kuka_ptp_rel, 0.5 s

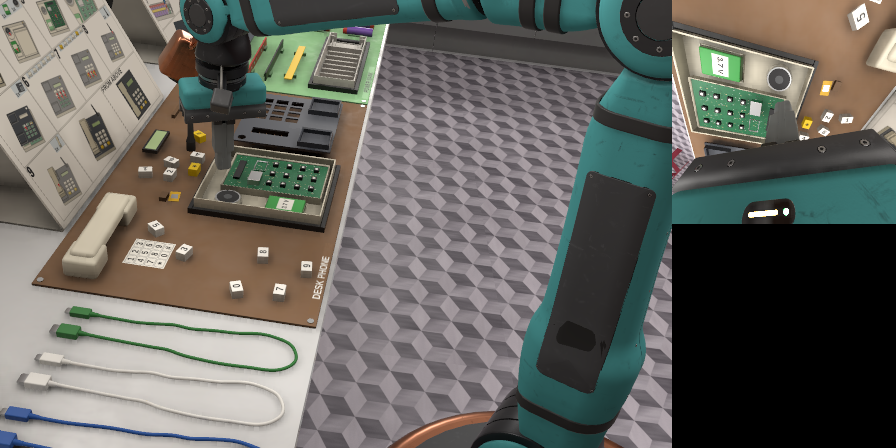R joints 8 -4 114 0 70 36, 594 -75 58, -1 0 -100, 69 72 -1, 0. Camera 49 745 635, 33 -75 -57, -89 -45 8

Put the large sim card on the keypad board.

PTP_REL {A1 -1.66, A2 0.88, A3 -0.73, A4 -0.13, A5 -0.36, A6 -39.89}
